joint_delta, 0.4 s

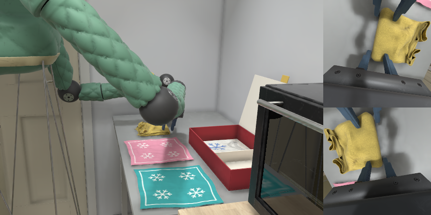R joints 42 9 -74 81 53 -77 -19, 650 206 35, -10 24 -97, 99 -9 -12, 35. L joints 10 22 -10 94 40 -104 -81, 660 314 36, -15 -25 -96, -99 10 13, 36. Torso joints 938. Base. Camera 199 -1071 506, 30 92 -26, 95 -31 1

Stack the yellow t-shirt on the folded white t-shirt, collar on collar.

R496491506468524503476498 L512496489469499493500497 B500500500
